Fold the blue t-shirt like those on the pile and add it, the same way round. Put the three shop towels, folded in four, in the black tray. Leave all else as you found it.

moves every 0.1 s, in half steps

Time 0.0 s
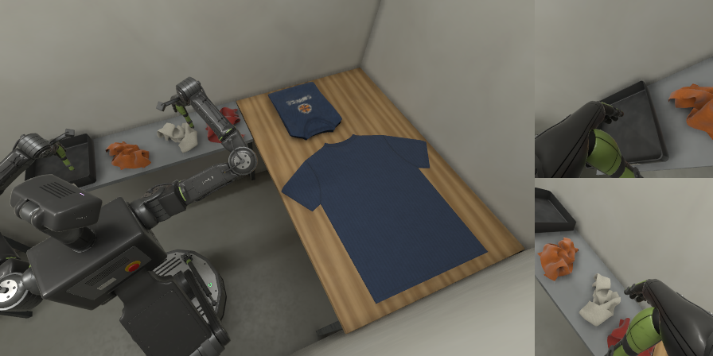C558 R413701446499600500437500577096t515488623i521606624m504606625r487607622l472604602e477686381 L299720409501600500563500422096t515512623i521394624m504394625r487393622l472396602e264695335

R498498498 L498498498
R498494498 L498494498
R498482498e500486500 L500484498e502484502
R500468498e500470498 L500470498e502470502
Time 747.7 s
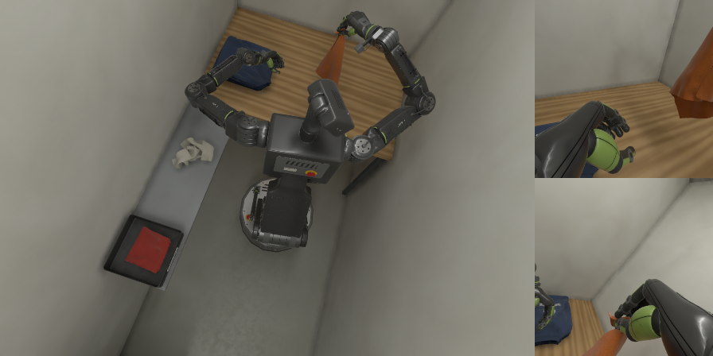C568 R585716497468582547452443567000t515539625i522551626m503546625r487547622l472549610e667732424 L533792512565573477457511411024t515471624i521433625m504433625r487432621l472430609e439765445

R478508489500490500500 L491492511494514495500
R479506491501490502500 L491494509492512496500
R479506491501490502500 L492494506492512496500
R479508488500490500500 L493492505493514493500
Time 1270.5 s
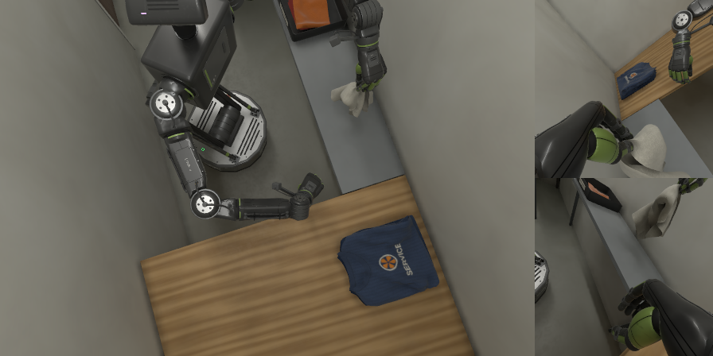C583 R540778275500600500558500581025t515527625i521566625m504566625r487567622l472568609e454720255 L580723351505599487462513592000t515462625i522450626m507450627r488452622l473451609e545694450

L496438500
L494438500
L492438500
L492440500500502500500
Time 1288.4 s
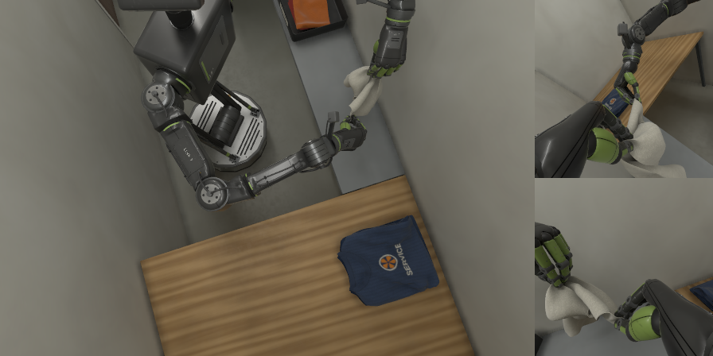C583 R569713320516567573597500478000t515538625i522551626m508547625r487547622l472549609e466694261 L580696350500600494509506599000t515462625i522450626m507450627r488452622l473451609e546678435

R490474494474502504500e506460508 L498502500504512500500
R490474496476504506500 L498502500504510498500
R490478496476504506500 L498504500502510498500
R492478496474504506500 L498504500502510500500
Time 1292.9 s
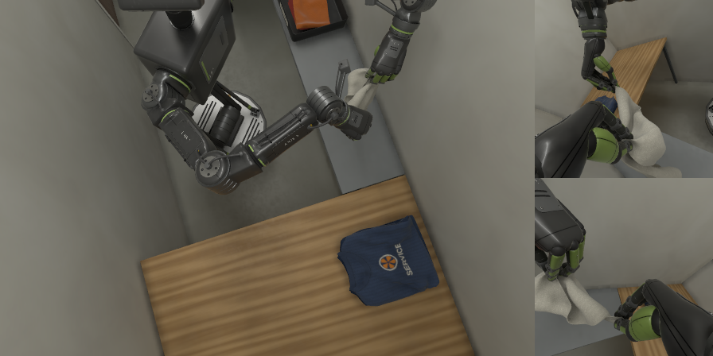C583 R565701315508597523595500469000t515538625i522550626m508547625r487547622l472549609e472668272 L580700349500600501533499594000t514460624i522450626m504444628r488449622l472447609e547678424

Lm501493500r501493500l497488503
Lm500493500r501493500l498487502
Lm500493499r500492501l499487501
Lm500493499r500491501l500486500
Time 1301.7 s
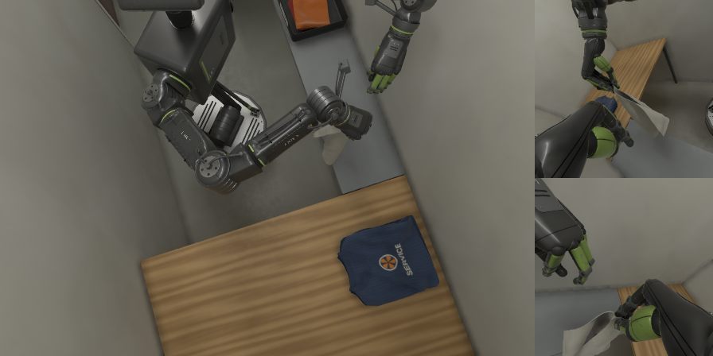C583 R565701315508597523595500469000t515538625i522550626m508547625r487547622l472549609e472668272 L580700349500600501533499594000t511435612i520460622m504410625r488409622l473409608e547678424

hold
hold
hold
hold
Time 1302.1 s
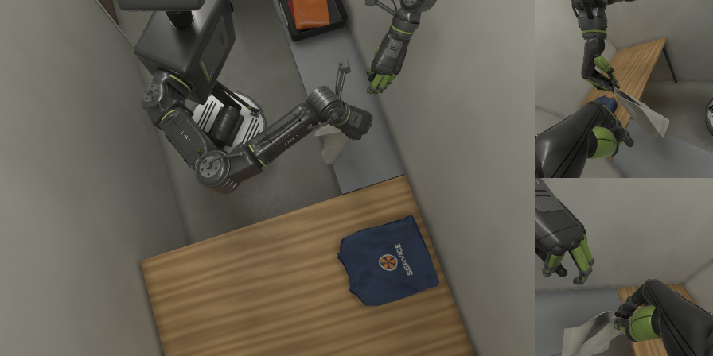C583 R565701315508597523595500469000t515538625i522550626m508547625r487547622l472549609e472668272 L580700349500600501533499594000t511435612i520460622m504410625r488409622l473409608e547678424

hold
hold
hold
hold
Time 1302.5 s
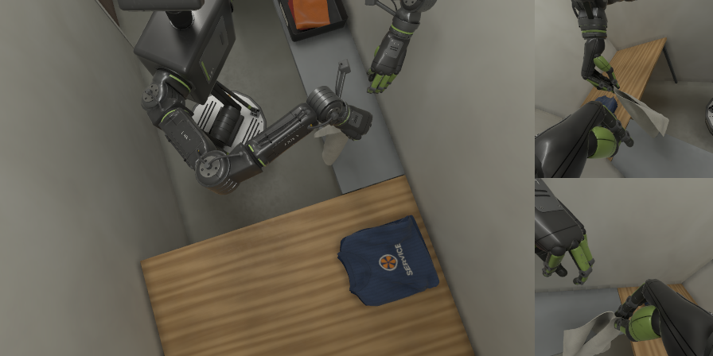C583 R565701315508597523595500469000t515538625i522550626m508547625r487547622l472549609e472668272 L580700349500600501533499594000t511435612i520460622m504410625r488409622l473409608e547678424

hold
hold
hold
hold
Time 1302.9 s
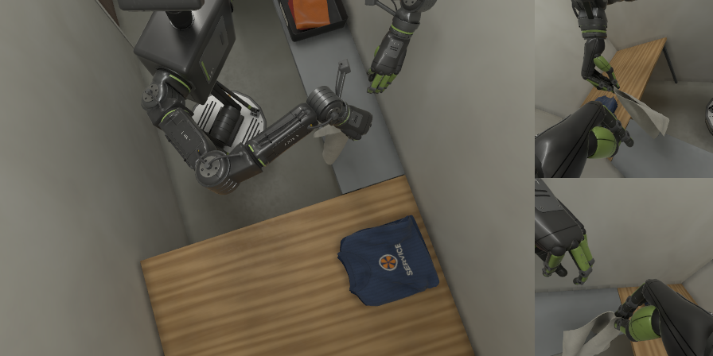C583 R565701315508597523595500469000t515538625i522550626m508547625r487547622l472549609e472668272 L580700349500600501533499594000t511435612i520460622m504410625r488409622l473409608e547678424

hold
hold
hold
hold
hold
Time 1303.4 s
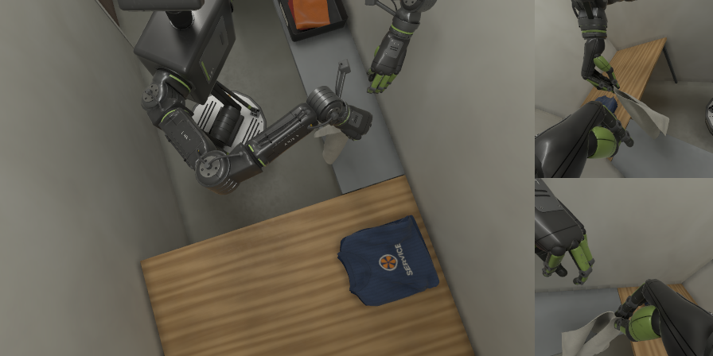C583 R565701315508597523595500469000t515538625i522550626m508547625r487547622l472549609e472668272 L580700349500600501533499594000t511435612i520460622m504410625r488409622l473409608e547678424

hold
hold
hold
hold
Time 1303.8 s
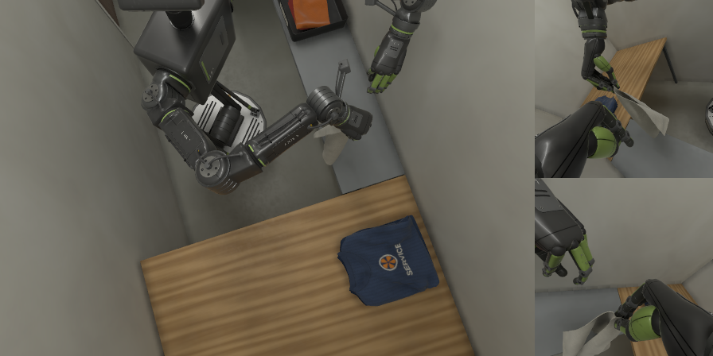C583 R565701315508597523595500469000t515538625i522550626m508547625r487547622l472549609e472668272 L580700349500600501533499594000t511435612i520460622m504410625r488409622l473409608e547678424

hold
hold
hold
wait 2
R496494500e500494502
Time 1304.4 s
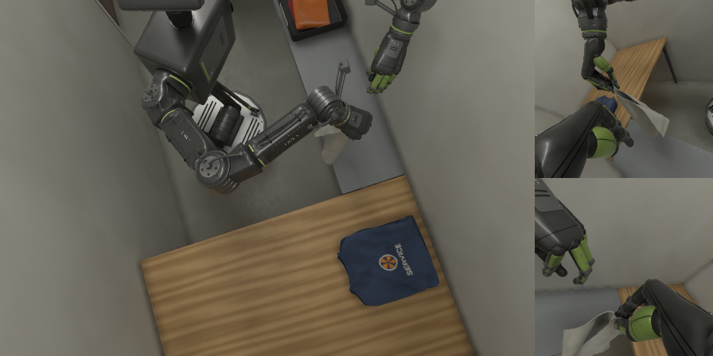C583 R565701315508597523595500469000t515538625i522550626m508547625r487547622l472549609e472668272 L580700349500600501533499594000t511435612i520460622m504410625r488409622l473409608e547678424

R494488502500498500500e498492502
R494482502500496500500
R492478502500496500500
R492474504500496498500
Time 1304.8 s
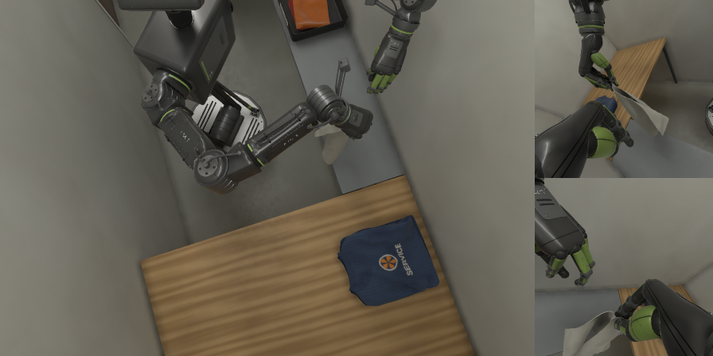C583 R564698315507597523596500471000t515538625i522550626m508547625r487547622l472549609e471667272 L580700349500600501533499594000t511435612i520460622m504410625r488409622l473409608e547678425

R492474504500494498500
R492474502500494500500
R490474502500494500500
R490474504500494500500
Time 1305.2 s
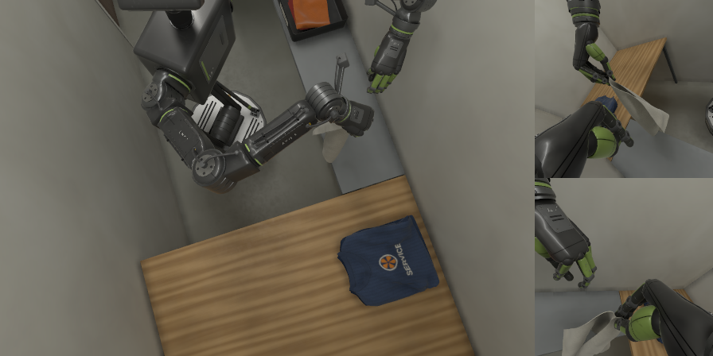C583 R562693316507597524597500475000t515538625i522550626m508547625r487547622l472549609e471666272 L580700350500600501533499594000t511435612i520460622m504410625r488409622l473409608e547678425

R492474502500494500500
R492474504500494500500
R492476504500496500500
R492480502500496500500
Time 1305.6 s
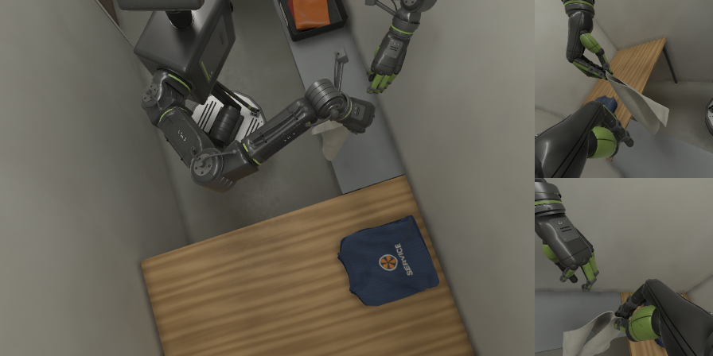C583 R561688316505597524598500478000t515538625i522550626m508547625r487547622l472549609e470664273 L580700349500600501533499594000t511435612i520460622m504410625r488409622l473409608e547678425

R494484502
hold
hold
hold
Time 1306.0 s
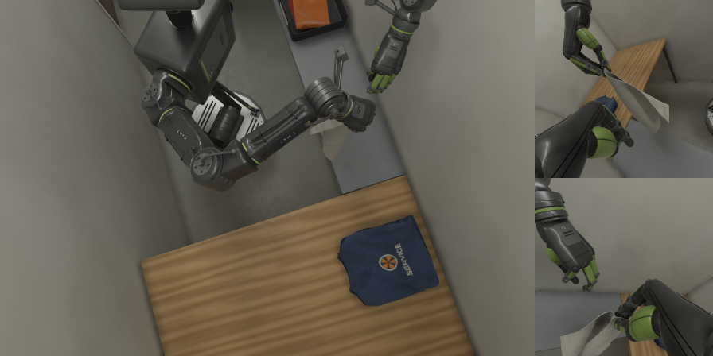C583 R561686316505597524598500480000t515538625i522550626m508547625r487547622l472549609e470664273 L580700349500600501533499594000t511435612i520460622m504410625r488409622l473409608e547678425

hold
hold
hold
hold
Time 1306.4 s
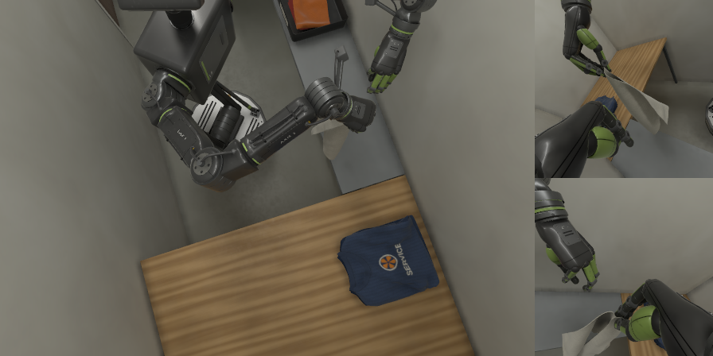C583 R561686316505597524598500480000t515538625i522550626m508547625r487547622l472549609e470664273 L580700349500600501533499594000t511435612i520460622m504410625r488409622l473409608e547678425

hold
hold
hold
hold
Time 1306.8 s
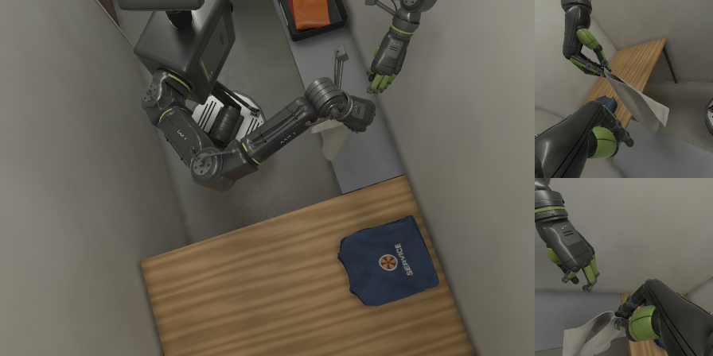C583 R561686316505597524598500480000t515538625i522550626m508547625r487547622l472549609e470664273 L580700349500600501533499594000t511435612i520460622m504410625r488409622l473409608e547678425

hold
hold
hold
hold
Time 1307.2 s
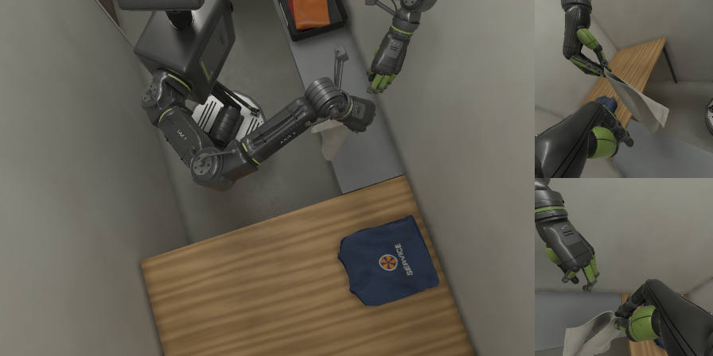C583 R561686316505597524598500480000t515538625i522550626m508547625r487547622l472549609e470664273 L580700349500600501533499594000t511435612i520460622m504410625r488409622l473409608e547678425

B501500498
B505498491
B512494480
B520491468
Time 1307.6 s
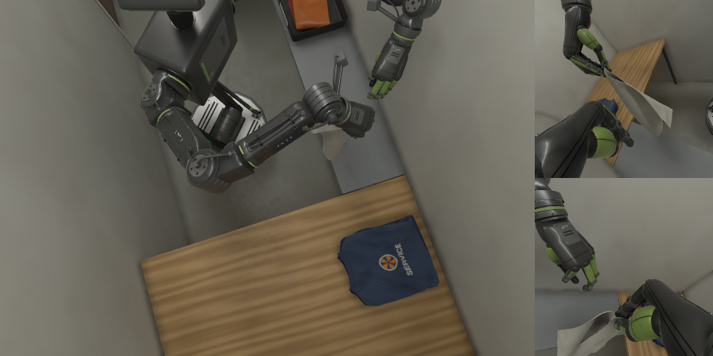C583 R560686310506597523597500476000t515538625i522550626m508547625r487547622l472549609e469664270 L580699342500600500537500593000t511435612i520460622m504410625r488409622l473409608e549678419

B527488457
B533484446
L500498496500500500500 B538481438
B541479431
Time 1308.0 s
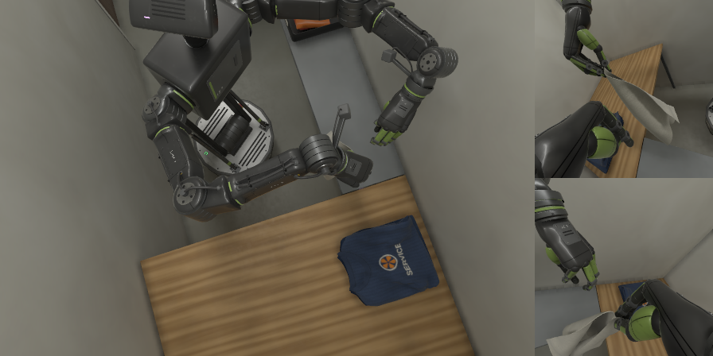C583 R557687277510597522592500460000t515538625i522550626m508547625r487547622l472549609e461664255 L583700305500600500552500585000t511435612i520460622m504410625r488409622l473409608e563678390

B544478426
B545477423
B546476422
L494498502 B546476423
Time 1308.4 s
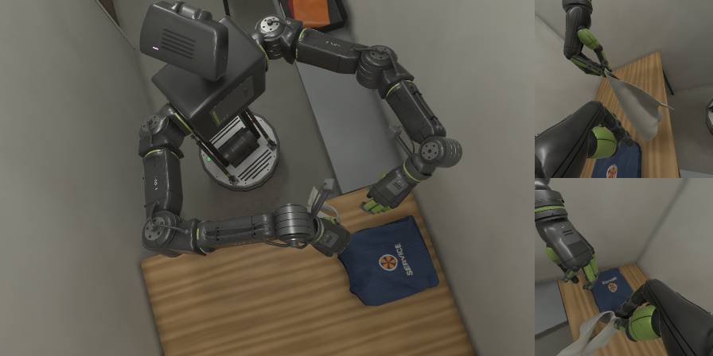C583 R545686240514597520582500442000t516538625i522550626m507546624r487547622l472549609e444664236 L576700263500600500568500573000t511435612i520460622m504410625r488409622l473409608e575678345

B545478426
B542479430
B538481436
B533484445
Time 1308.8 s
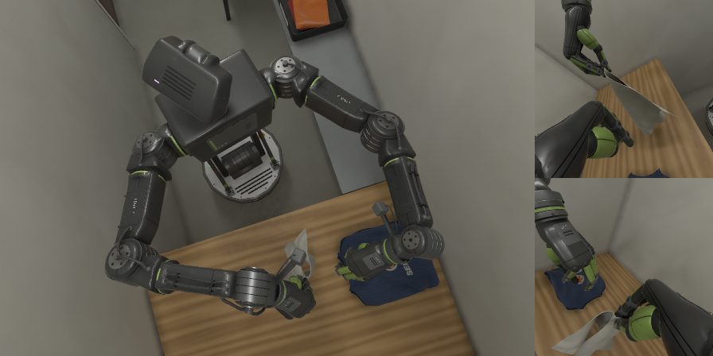C583 R522686201519597516566500425000t516538625i522550626m507546624r487547622l472549609e425664222 L557700216500600500583500555000t511435612i520460622m504410625r488409622l473409608e576678301

B527487455
B521490465
B514493476
B507497488
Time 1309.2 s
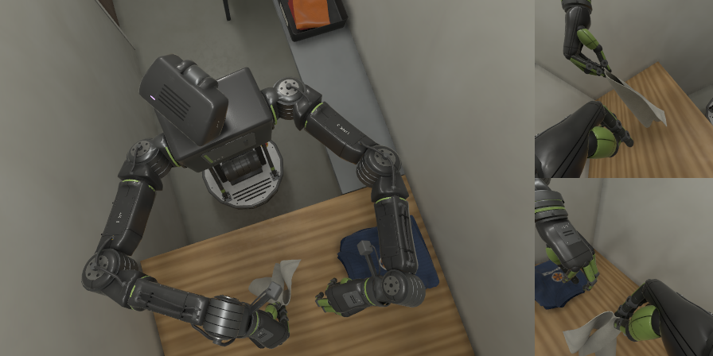C583 R509686187520597514559500419000t516538625i522550626m507546624r487547622l472549609e414664217 L546700198501600500588499547000t511435612i520460622m504410625r488409622l473409608e573678278

hold
hold
hold
hold
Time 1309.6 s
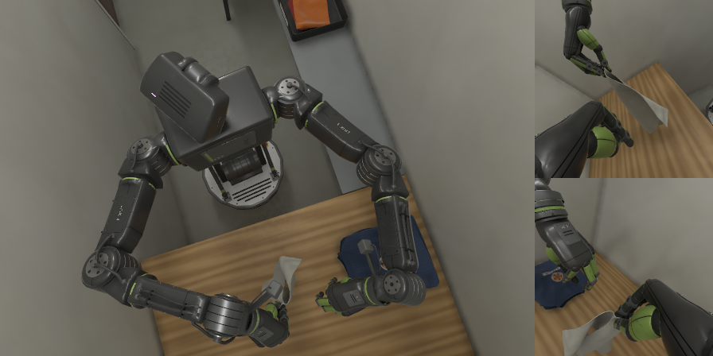C583 R510686188520597514559500419000t516538625i522550626m507546624r487547622l472549609e414664216 L546699200500600500588500547000t511435612i520460622m504410625r488409622l473409608e573678277

hold
hold
hold
hold
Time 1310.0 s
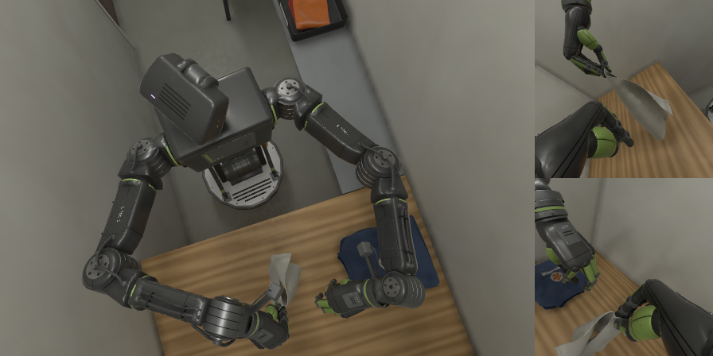C583 R510686187520597514559500419000t516538625i522550626m507546624r487547622l472549609e414664216 L546700199500600500588500547000t511435612i520460622m504410625r488409622l473409608e572678277

hold
hold
hold
hold
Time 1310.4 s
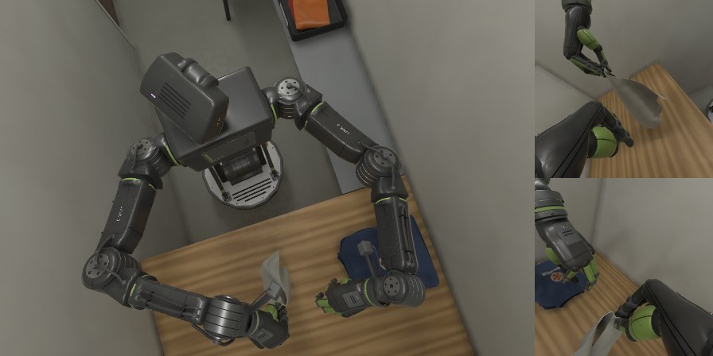C583 R510686187520597514559500419000t516538625i522550626m507546624r487547622l472549609e414664216 L546700199500600500588500547000t511435612i520460622m504410625r488409622l473409608e572678277

hold
hold
hold
hold
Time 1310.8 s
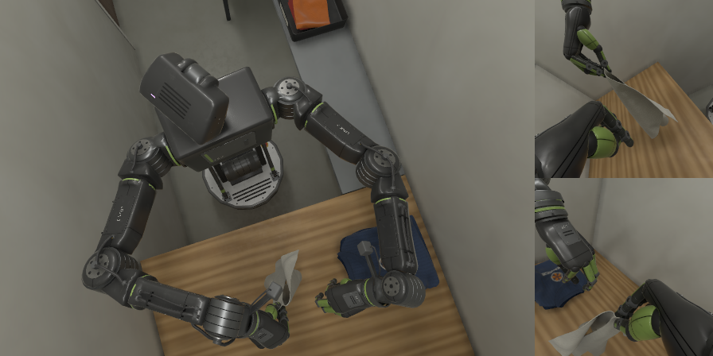C583 R510686187520597514559500419000t516538625i522550626m507546624r487547622l472549609e414664216 L546700199500600500588500547000t511435612i520460622m504410625r488409622l473409608e572678277

hold
hold
hold
hold
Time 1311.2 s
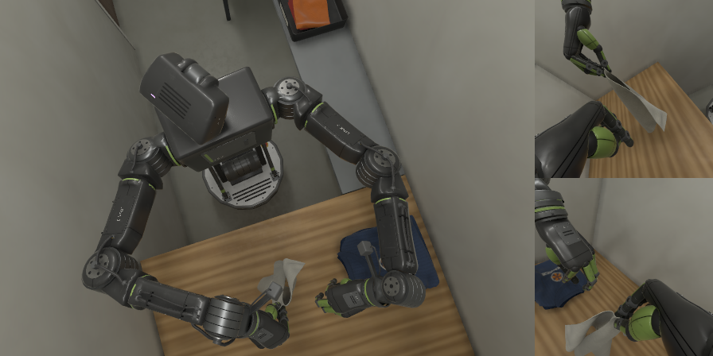C583 R510686187520597514559500419000t516538625i522550626m507546624r487547622l472549609e414664216 L546700199500600500588500547000t511435612i520460622m504410625r488409622l473409608e572678277

hold
hold
hold
hold
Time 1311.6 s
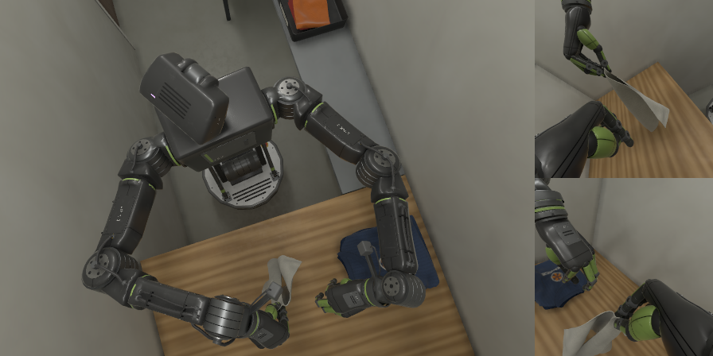C583 R510686187520597514559500419000t516538625i522550626m507546624r487547622l472549609e414664216 L546700199500600500588500547000t511435612i520460622m504410625r488409622l473409608e572678277

hold
hold
hold
hold
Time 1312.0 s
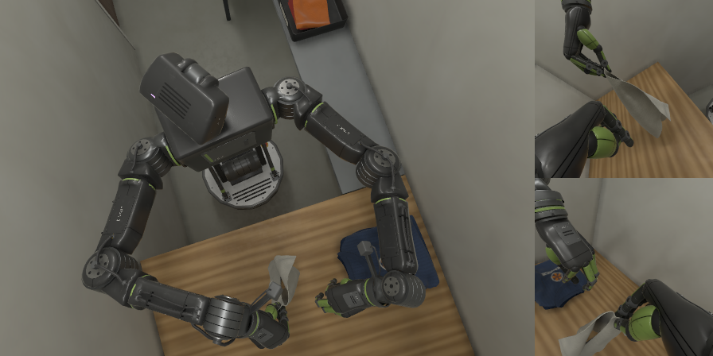C583 R510686187520597514559500419000t516538625i522550626m507546624r487547622l472549609e414664216 L546700199500600500588500547000t511435612i520460622m504410625r488409622l473409608e572678277

hold
hold
hold
hold
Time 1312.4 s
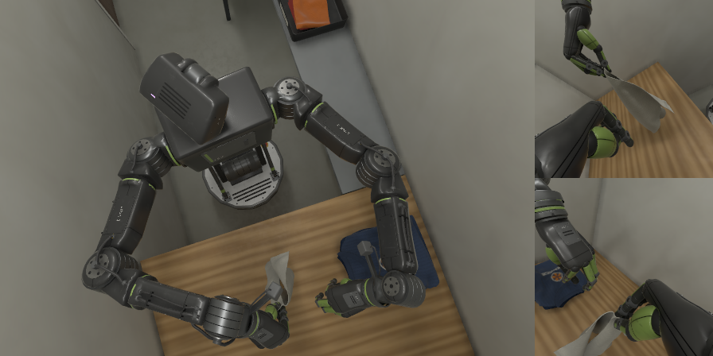C583 R510686187520597514559500419000t516538625i522550626m507546624r487547622l472549609e414664216 L546700199500600500588500547000t511435612i520460622m504410625r488409622l473409608e572678277

hold
hold
hold
hold
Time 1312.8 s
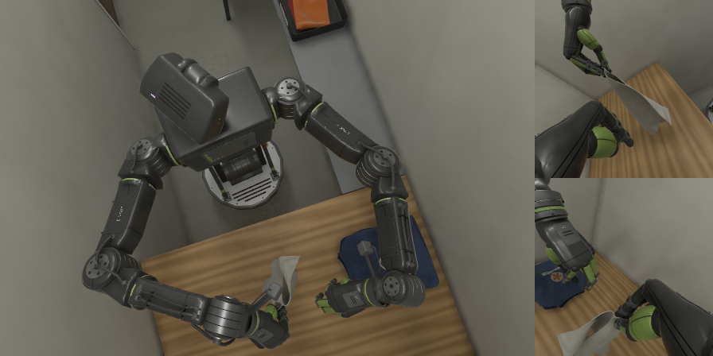C583 R510686187520597514559500419000t516538625i522550626m507546624r487547622l472549609e414664216 L546700199500600500588500547000t511435612i520460622m504410625r488409622l473409608e572678277

hold
hold
hold
hold
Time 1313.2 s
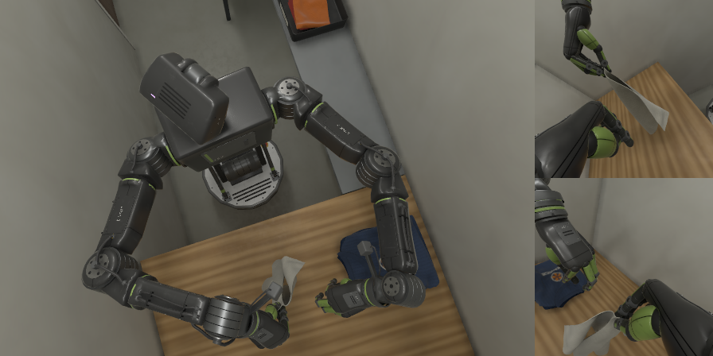C583 R510686187520597514559500419000t516538625i522550626m507546624r487547622l472549609e414664216 L546700199500600500588500547000t511435612i520460622m504410625r488409622l473409608e572678277

hold
hold
hold
hold
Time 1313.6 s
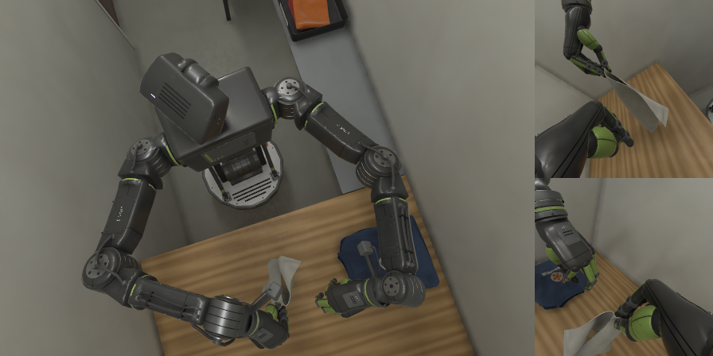C583 R510686187520597514559500419000t516538625i522550626m507546624r487547622l472549609e414664216 L546700199500600500588500547000t511435612i520460622m504410625r488409622l473409608e572678277

hold
hold
hold
hold
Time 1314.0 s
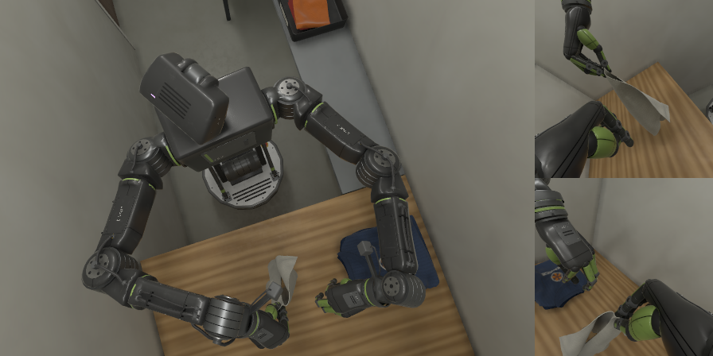C583 R510686187520597514559500419000t516538625i522550626m507546624r487547622l472549609e414664216 L546700199500600500588500547000t511435612i520460622m504410625r488409622l473409608e572678277

hold
hold
hold
hold
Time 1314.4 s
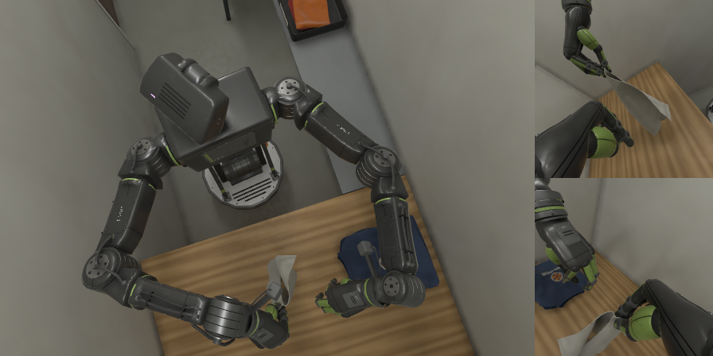C583 R510686187520597514559500419000t516538625i522550626m507546624r487547622l472549609e414664216 L546700199500600500588500547000t511435612i520460622m504410625r488409622l473409608e572678277

hold
hold
hold
hold
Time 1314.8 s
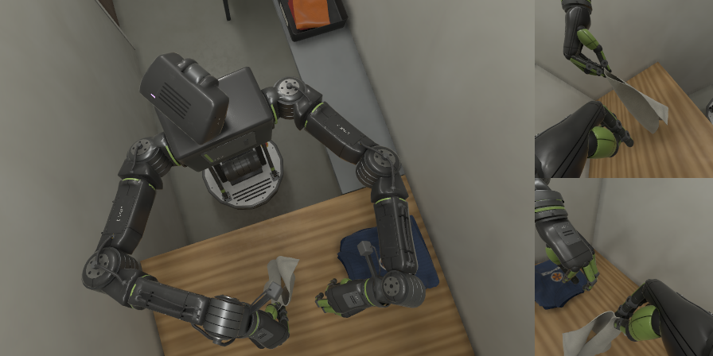C583 R510686187520597514559500419000t516538625i522550626m507546624r487547622l472549609e414664216 L546700199500600500588500547000t511435612i520460622m504410625r488409622l473409608e572678277

hold
hold
hold
hold
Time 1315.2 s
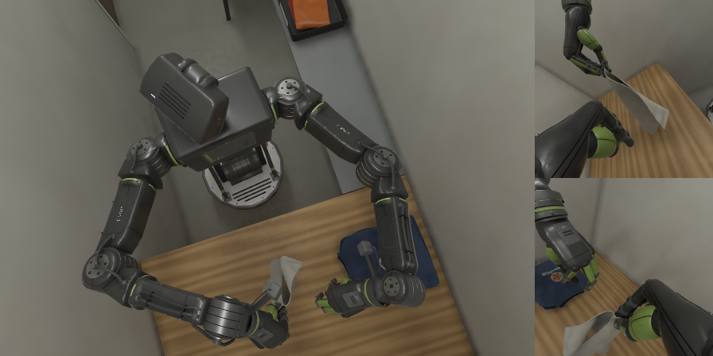C583 R510686187520597514559500419000t516538625i522550626m507546624r487547622l472549609e414664216 L546700199500600500588500547000t511435612i520460622m504410625r488409622l473409608e572678277

hold
hold
hold
Lt508493496i499508495m500503501r499504500l499501501
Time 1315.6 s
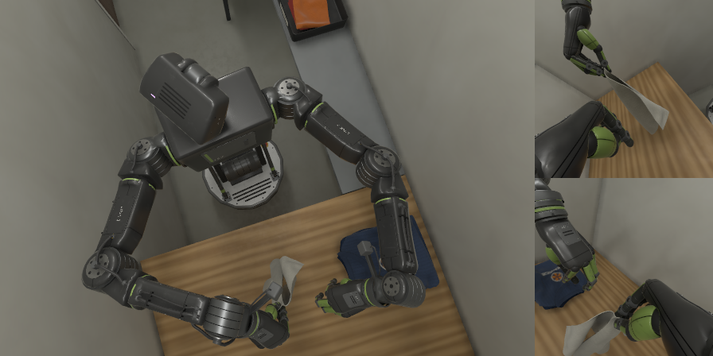C583 R510686187520597514559500419000t516538625i522550626m507546624r487547622l472549609e414664216 L546700199500600500588500547000t511435612i520460622m504410625r488409622l473409608e572678277

L502500506502496502500t502529510i501483504m500520500r500520500l499518501
L506504508506494506500t500538511i503470505
L508506510510490510500t501535510i503472505r500513499
L510508510512488510500t504524505i501482502l500503499
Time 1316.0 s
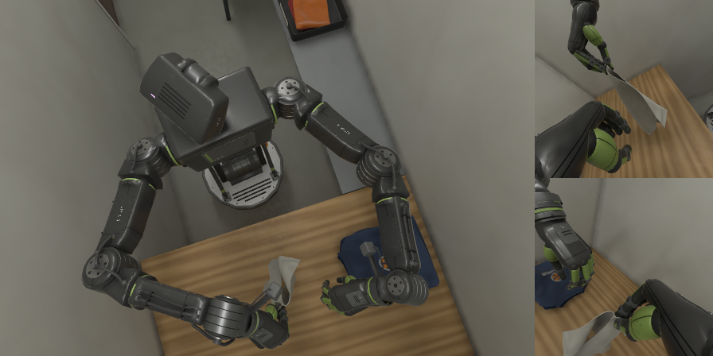C583 R510686187520597514559500419000t516538625i522550626m507546624r487547622l472549609e414664216 L547701200495600505585501552024t511470623i523434626m504429625r488428622l472427609e573679277

L512510510512486512500i499493500
L512512512514484514500
L512512512516484514500
L510512510516484514500
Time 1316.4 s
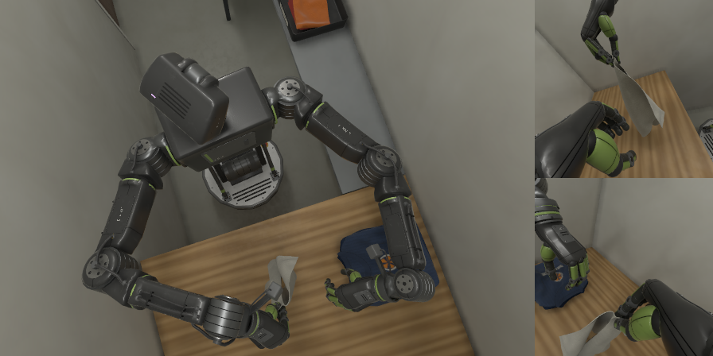C583 R510686187520597514559500419000t516538625i522550626m507546624r487547622l472549609e414664216 L550704202484598515579503562034t514477624i521429626m504429625r487429621l472427609e575682278

L508514508514484514500t501499500i500501499
L506516508514482514500
L506514508516482514500
L506514508516484516500
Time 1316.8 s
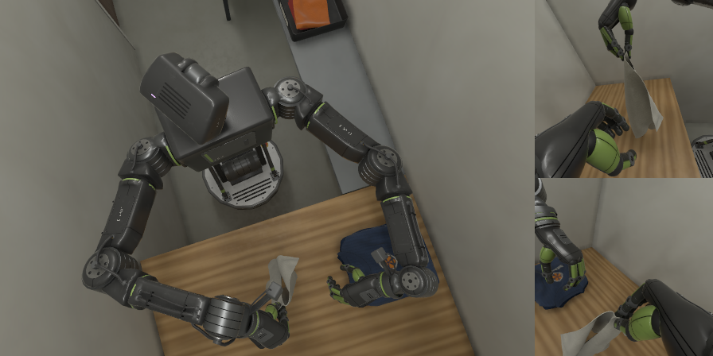C583 R510686187520597514559500419000t516538625i522550626m507546624r487547622l472549609e414664216 L551707204471593524570503572032t515476624i521430625m504429625r487429621l472427609e577686279

L504516506514484516500
L504518504514484514500
L502518504516484514500
L502518504516484514500
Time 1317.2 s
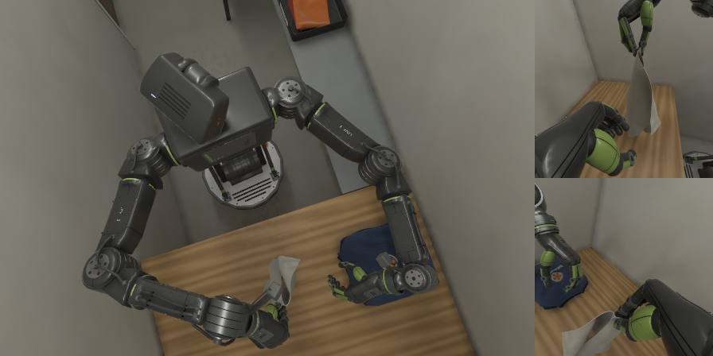C583 R510686187520597514559500419000t516538625i522550626m507546624r487547622l472549609e414664216 L552711204458586530560502580032t515476624i521430625m504429625r487429621l472427609e578690279

L502518504514484514500
L502520504514486516500
L500520502512488520500
L498522498512490522500e494520494
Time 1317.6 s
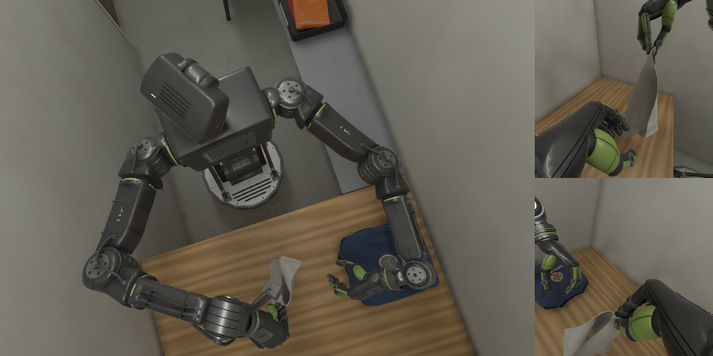C583 R510686187520597514559500419000t516538625i522550626m507546624r487547622l472549609e414664216 L552715204444576533552501586032t515476624i521430625m504429625r487429621l472427609e579695280

L496524498512490522500
L494524496510492522500
L494528496510492522500
L492528494512492522500
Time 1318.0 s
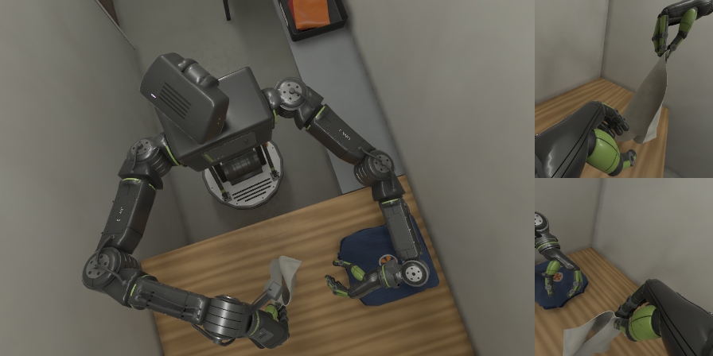C583 R510686187520597514559500419000t516538625i522550626m507546624r487547622l472549609e414664216 L551721203430562535546501589032t515476624i521430625m504429625r487429621l472427609e578700279

L490528494512490522500
L488528494512490522500
L486526496510492522500
L484524496510492522500
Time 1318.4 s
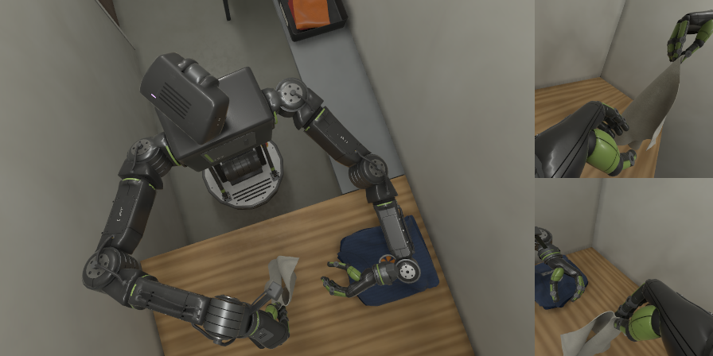C583 R510686187520597514559500419000t516538625i522550626m507546624r487547622l472549609e414664216 L548727201419547535540501592032t515476624i521430625m504429625r487429621l472427609e577707278

L484524494512492522500
L484524494512492522500e482538492
L480522498510492518500e488542500
L476518502506494512500e494540508
